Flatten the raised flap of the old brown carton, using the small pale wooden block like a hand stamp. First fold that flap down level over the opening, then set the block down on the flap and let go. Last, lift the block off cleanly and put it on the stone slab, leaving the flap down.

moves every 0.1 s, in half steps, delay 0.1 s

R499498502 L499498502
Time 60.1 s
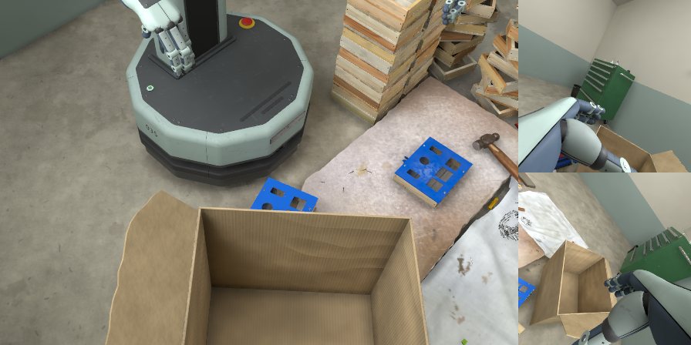C555 R468643402500600499573500431081t513490603i518589604m503590605r489590602e448534400 L580654450423517439440512579081t513510603i518411604m503411605r489410602e592603545

hold
Ri501500500r500491501
Rm501500500r500464495
Ri502500500m502500500r502446473
Rr502455456
Rr502478459
Rr501496477
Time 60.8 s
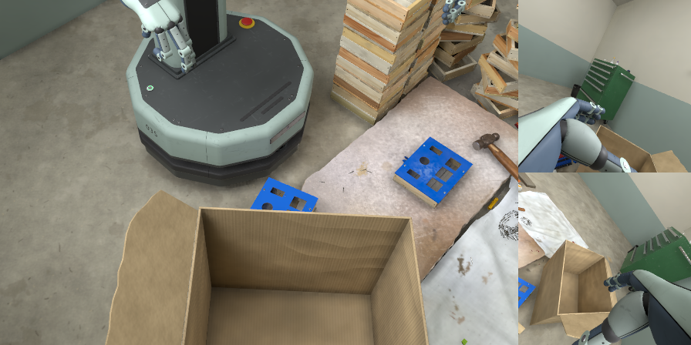C555 R468643402500600499573500431081t513490603i520589604m505590605r491534570e448534400 L580654450423517439440512579081t513510603i518411604m503411605r489410602e592603545

hold
Rr500500497
R499502502 L499502502
R499512502e503514499 L499512502e499514497
R499524502e502526501 L499524502e501526498
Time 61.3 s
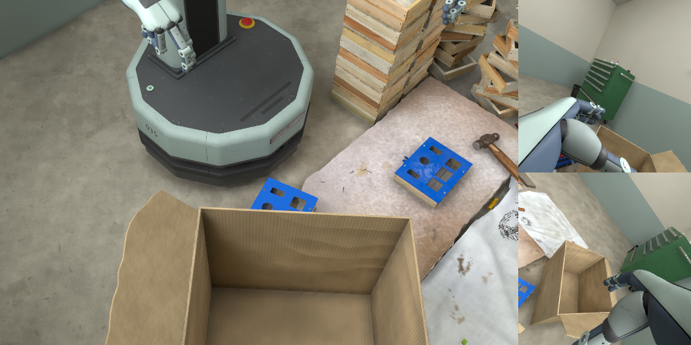C555 R468643402500600499573500431081t513489603i520589604m505590605r491534556e448534400 L580654450423517439440512579081t513510603i518411604m503411605r489410602e592603545

R499534502e502536501 L500536500e500538500
R499544502e499546497 L500544500e496546498
R499550502e495552496 L499550502e494550495
R499546502e499548497 L499544502e495546496
R499540502e503542499 L499540502e499542497
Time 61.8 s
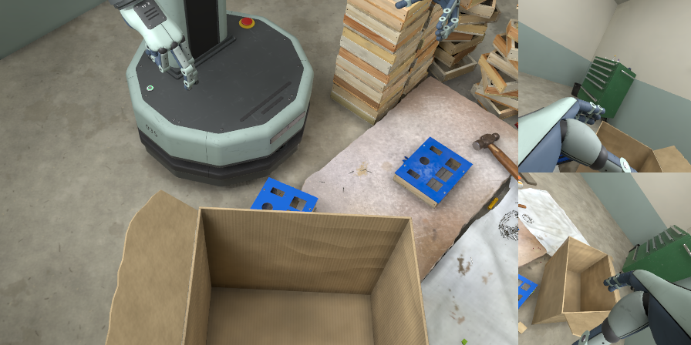C555 R468655402500600499573500431081t513489603i520589604m505590605r491534555e447547399 L580666450423516439440512579081t513510603i518411604m503411605r489410602e591616544

R499538502e503540499 L499538502e501542498
R499536502e504538502 L499536502e500540500
R499538502e502538501 L500538500e500540500
R499540502e503540499 L500540500e499542497
R500538500e504538500 L499538502e501540498
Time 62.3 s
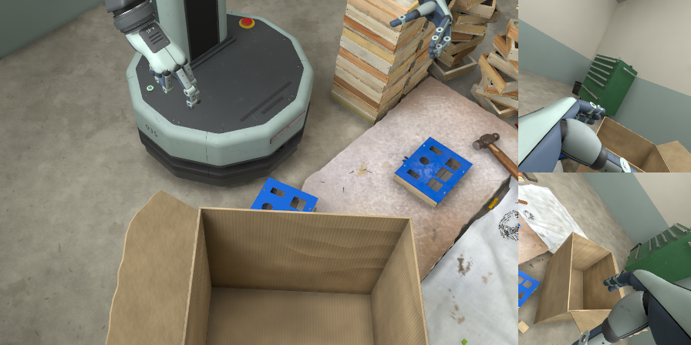C555 R468666402500600499573500431081t513489603i520589604m505590605r491534555e447558399 L580677450423517439440512579081t513510603i518411604m503411605r489410602e591627544

R500536500e504538500 L499536502e500540500
R499536502e503538499 L499536502e500540500
R499536502e502538501 L499538502e501540498
R497540501e502542501 L499540502e501542498
R499542502e503544499 L500540500e499544497
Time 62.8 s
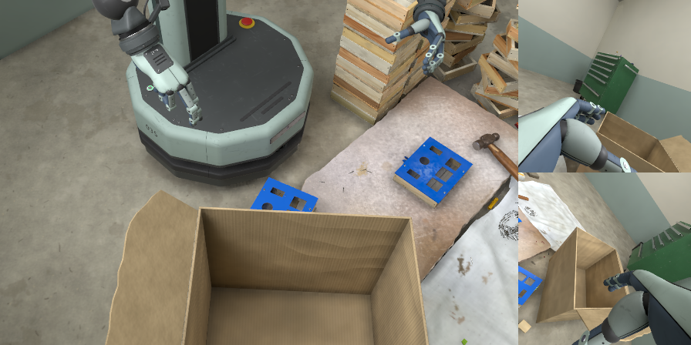C555 R468675402500600499573500431081t513489603i520589604m505590605r491534555e447566399 L580686450423517439440512579081t513510603i518411604m503411605r489410602e591635544

R499540502e503542499 L500538500e500542500
R499532502e505534503 L499532502e504536502
R499522502e508522506 L499524502e506528505
R499510502e507512503
R499502502 L499502502
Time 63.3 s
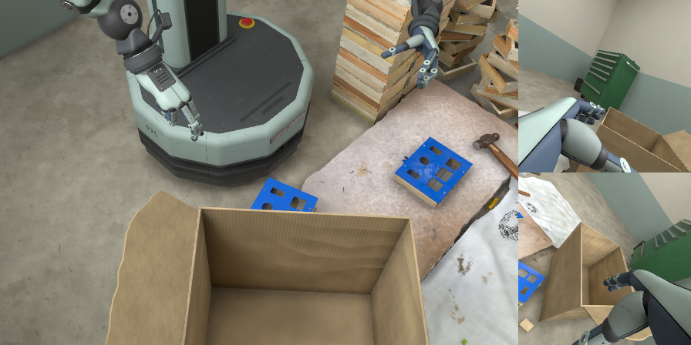C555 R467685402500600499573500431081t513489603i520589604m505590605r491534555e448576400 L580696450423517439440512579081t513510603i518411604m503411605r489410602e592645544

L499500502
hold
hold
hold
Re512504499
Re527510495
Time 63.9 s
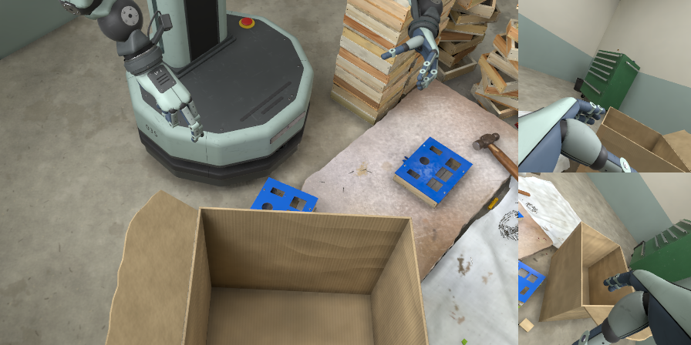C555 R468685402500600499573500431081t513489603i520589604m505590605r491534555e449577400 L580696450423517439440512579081t513510603i518411604m503411605r489410602e592646545

Re536514493
R494500493500502500500 L502492501
R487498476502504496500 L504476500
R480494458503506493500 L507456499500502500500
R471492438505510489500 L512440499
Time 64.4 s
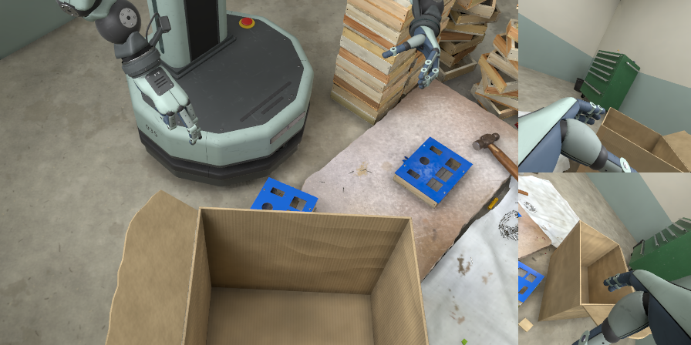C555 R466685398501600500571499430081t513489603i520589604m505590605r491534555e454577399 L581693449423516439440512579081t513510603i518411604m503411605r489410602e594642546

R466492422507514485500 L514428498500502500500
R459490408508518484500 L516420499500504500500
R453490401509520480500 L516416499
R451492398510520478500 L517414497498504499500
R448494399510522478500 L517414497498504499500
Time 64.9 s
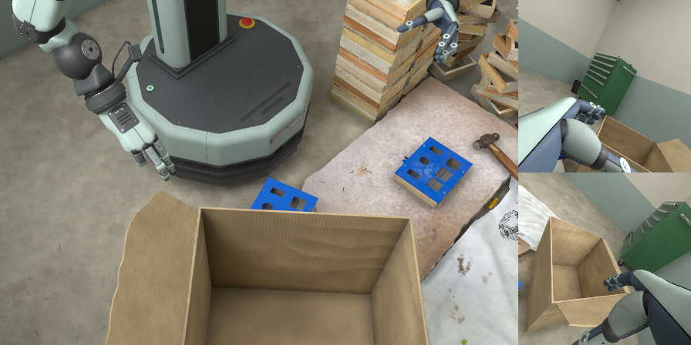C555 R457682378515599506561496421081t513489603i520589604m505590605r491534555e449577400 L585675449421516441442512580081t513510603i518411604m503411605r489410602e599630550

R450498399511524476500 L518414500500504500500
R449504401511524476500 L518414500500504500500
R444514401513522477500 L516414499500504500500
R448526418510522478500 L516420499500504500500e501466516
R456540448508520482500 L514432498e500474513
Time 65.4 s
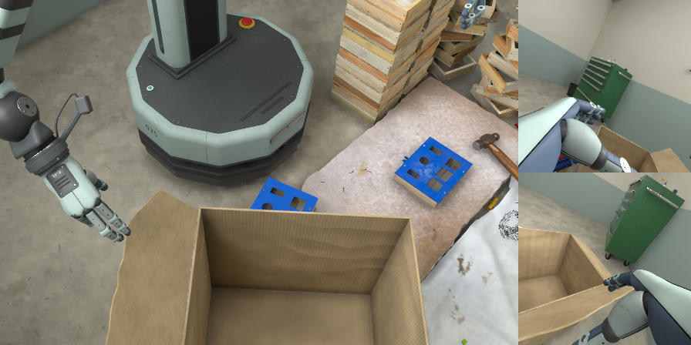C555 R443684349539591513541495409081t513489603i520589604m505590605r491534555e425594401 L590650448419517443445512582081t513510603i518411604m503411605r489410602e601614557

R464548472507516485500e427580530 L513442500500502500500e498478508
R469552490506514487500 L513446500500502500500
R479556517504514486500 L511450501
R487560533504514486500 L509452500500502500500
R490556540505514489500 L509456500
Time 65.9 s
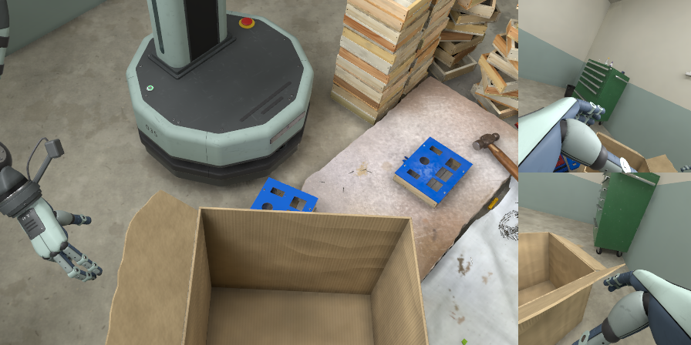C555 R435699346554583513527497404081t513489603i520589604m505590605r491534555e406613412 L593635447418517445446512583081t513510603i518411604m503411605r489410602e601608559

R494552541505512489500 L506462501
R507552541505510489500 L505474503498502499500
R518548537504508491500
R530528525503504495500 L502498501500500500500
R544502514
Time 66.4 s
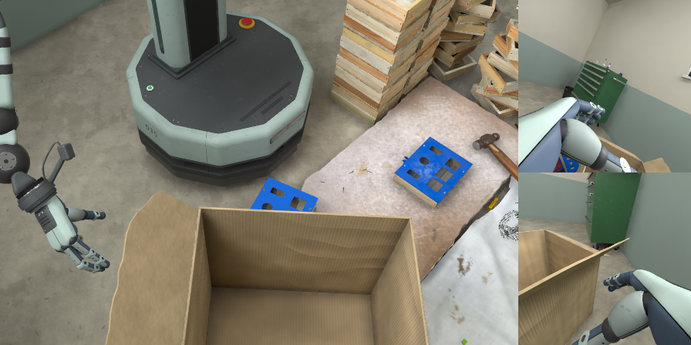C555 R436713356563577511517500401081t513489603i520589604m505590605r491534555e399626423 L594628447418517446447512584081t513510603i518411604m503411605r489410602e601606559

R551480504
R550468501
R551468499
R555470499e518464471
R562472500e510476483
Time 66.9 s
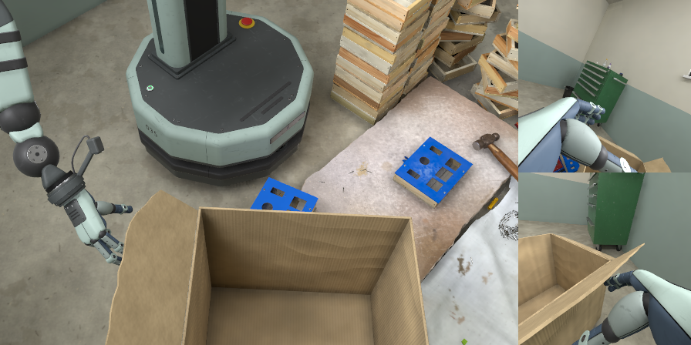C555 R450708357563577511517500401081t513489603i520589604m505590605r491534555e402617416 L594628447418517446447512584081t513510603i518411604m503411605r489410602e601606559

R568476501
R572482498
R572486498
R572492498500500500500
R571498500
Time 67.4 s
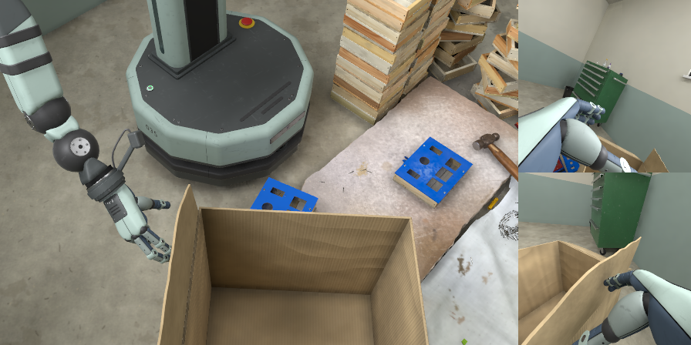C555 R468704356563577511517500401081t513489603i519589604m505590605r491534555e413611407 L594628447418517446447512584081t513510603i518411604m503411605r489410602e601606559

R571506500
R569516499i501501500
R564528499
R558540498
R547548498
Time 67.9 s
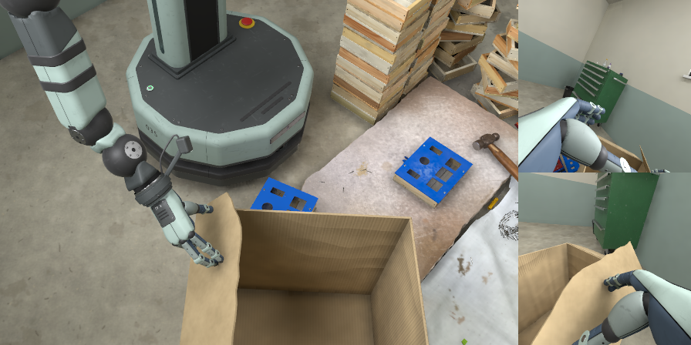C555 R487708355563577511517500401081t513489603i520590604m505590605r491534555e431614398 L594628447418517446447512584081t513510603i518411604m503411605r489410602e601606559

R538552500500502500500
R526550501
R517540501
R508524502
R502508501
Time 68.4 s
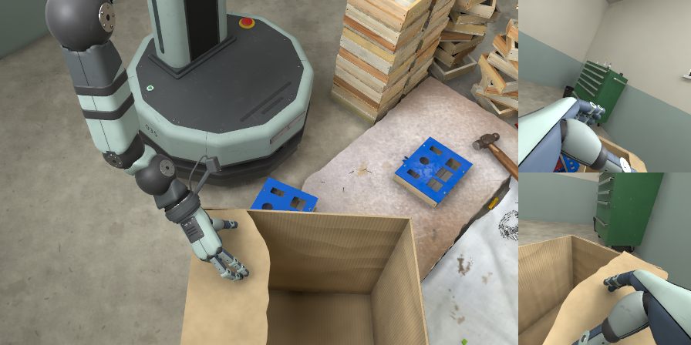C555 R495721355564576511516500401081t513489603i520590604m505590605r491534555e442625397 L594628447418517446447512584081t513510603i518411604m503411605r489410602e601606560

R500500500
hold
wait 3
R497496501 L498498504
hold
hold
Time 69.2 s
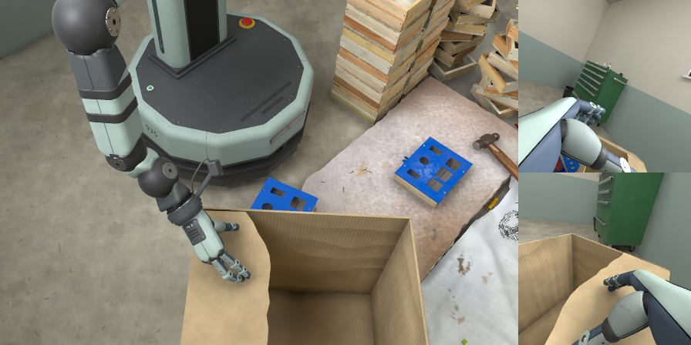C555 R495721355564577511516500401081t513489603i520590604m505590605r491534555e442625397 L594628447418517446447512584081t513510603i518411604m503411605r489410602e601606560

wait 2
R499504502
R499508502
R500510500
R500510500
R499498502
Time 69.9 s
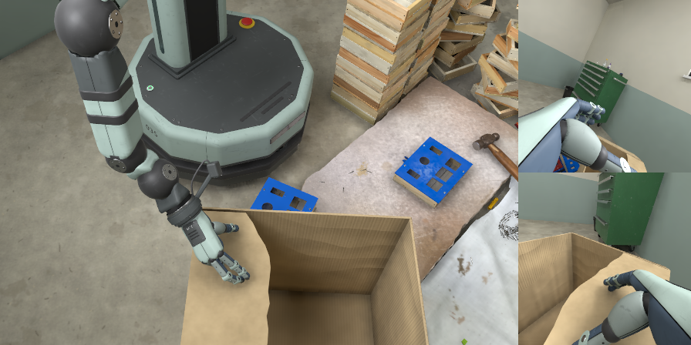C555 R495723355564576510516500401081t513489603i520590604m506589605r491534555e443626397 L594628447418517446447512584081t513510603i518411604m503411605r489410602e601606560

hold
hold
hold
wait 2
R501480503500502500500t500501500i500498500m499498500
R500460504500506500500t500504501i500496501m500495500
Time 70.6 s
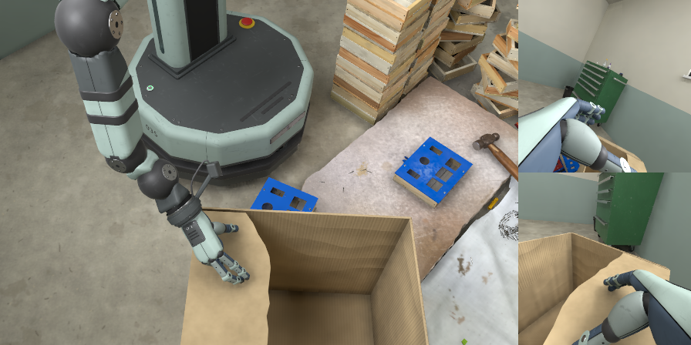C555 R495722355563577510516500401081t513489603i520589604m506590605r491534555e442624397 L594628447418517446447512584081t513510603i518411604m503411605r489410602e601606560

R495448511499518502500t500511503i499495502m500494501r500500499
R488450521501530503500t500526503i499489502m500486500r500500498
R482462534502536501500t500501500i500502499m500499500r500500501
R479476541501536503500t500494499r500500501
R478490543501536503500
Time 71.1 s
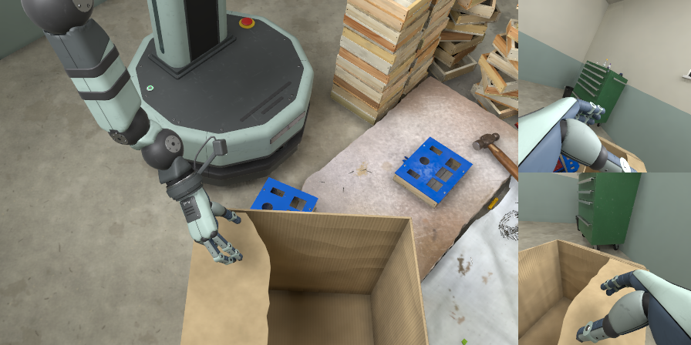C555 R492711360563577496492501400064t513504606i520581606m505580606r491534555e432614397 L594628447418517446447512584081t513510603i518411604m503411605r489410602e601606560

R478498543499538502500
R475504544501538503500m500501500
R476508542501536503500
R476510542499536502500
R477512544500536500500
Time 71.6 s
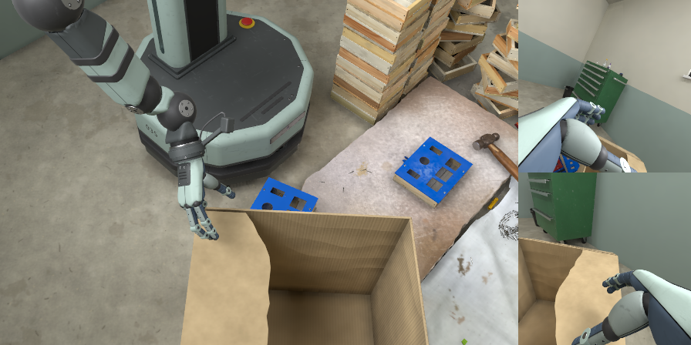C555 R486712369557579477462501407079t513494605i520585605m505585605r491534555e432616397 L594628447418517446447512584081t513510603i518411604m503411605r489410602e601606560

R476516546502536501500
R473520549501536503500
R463524556499526502500
R456530566499512502500
R451538572500504500500
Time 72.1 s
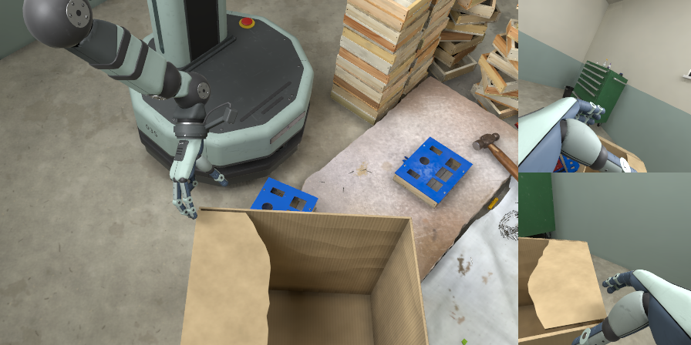C555 R478718384546579460435500424079t513494605i520585605m505585605r491534555e437625398 L594628447418517446447512584081t513510603i518411604m503411605r489410602e601606560

R445544576
R447544566
R452542555
R462536540
R471528529
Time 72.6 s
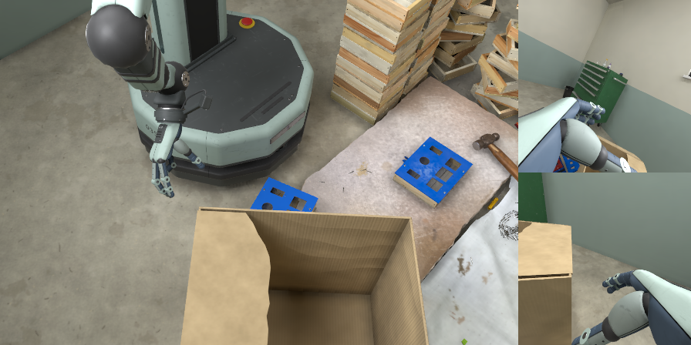C555 R466728400547579460434500424079t513494605i520585605m505585605r491534555e453634398 L594628447418517446447512584081t513510603i518411604m503411605r489410602e601606560

R484516515
hold
hold
hold
R499500502 L499500502
R499506502e494508499 L499506502e501508498
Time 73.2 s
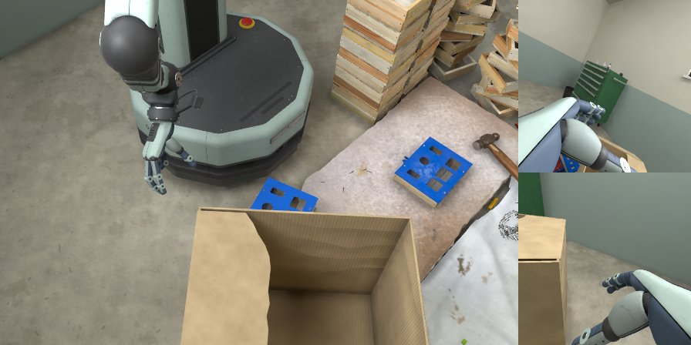C555 R462732403546579460434501425079t513494605i520585605m505585605r491534555e455639401 L594628447418517446447512584081t513510603i518411604m503411605r489410602e601606560

R500516500e494516499 L497516501e501518498
R500524500e496526500 L498524499e501526498
R500532500e496534500 L500530500e501532498
R497540501e496540500 L499540502e501540498
R497546501e495546502 L499546502e501544498
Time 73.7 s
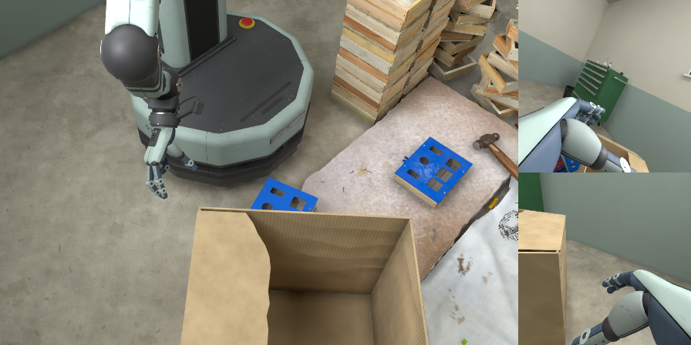C555 R462739403546579460434500425079t513494605i520585605m505585605r491534555e454646401 L594635447418517446447512584081t513510603i518411604m503411605r489410602e601614560

R500546500e494548504 L497546501e502544496
R500542500e496544503 L497542501e502540496
R500536500500500500500e498538499 L499536502e501536498
R499538502e498540499 L500538500e501540498
R500536500e498540499 L500536500e501542498
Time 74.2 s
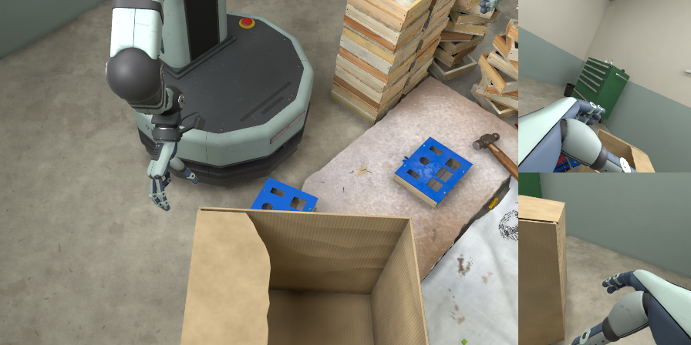C555 R462751403546579460434500425079t513494605i520585605m505585605r491534555e454658401 L594647447418517446447512584081t513510603i518411604m503411605r489410602e601625559

R500538500e497540501 L499538502e501540498
R500534500e498536499 L499534502e500536500
R499538502e497538501 L497536501e501538498
R499536502e498536499 L497534501e501536498
R498534499e498536499 L499536502e501538498
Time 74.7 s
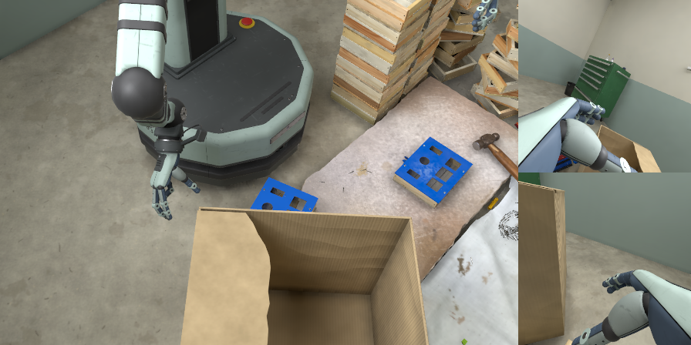C555 R462760403546579460434500425079t513494605i520585605m505585605r491534555e454666401 L594656447418517446447512584081t513510603i518411604m503411605r489410602e601633559

R498534499e498538499 L500534500e501538498
R500536500e498540499 L499536502e501538498
R499538502e498540499 L499536502e501540498
R500540500500500500500e497542501 L499540502e501542498
R500540500e497540501 L500540500e501540498
